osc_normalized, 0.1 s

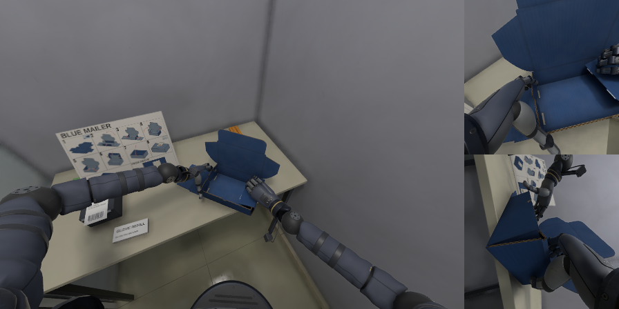R 531 -79 60, 78 6 -62, 31 83 46, 56, tips 15 11 124, 21 82 126, 4 82 125, -13 83 121, -28 86 110. L 549 134 57, -13 -42 -90, -97 23 3, 96, tips 15 29 112, 22 -122 113, 3 -124 113, -12 -124 110, -29 -120 89. Base. Camera 129 4 703, 69 4 -73, 5 -100 0

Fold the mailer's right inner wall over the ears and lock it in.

[0.006, 0.003, 0.002, 0.000, 0.000, 0.000, -0.15, 0.000, 0.000, 0.000, 0.000, 0.000, 0.000, 0.000, 0.000, 0.000, 0.000, 0.000, 0.000, 0.000, 0.000, 0.000, 0.000, 0.000, 0.000, 0.000, 0.000, 0.000, -1.00, 0.000, 0.000, 0.000, 0.000, 0.000, 0.000, 0.000, 0.000, 0.000, 0.000, 0.000, 0.000, 0.000, 0.000, 0.000, 0.000, 0.000, 0.000]
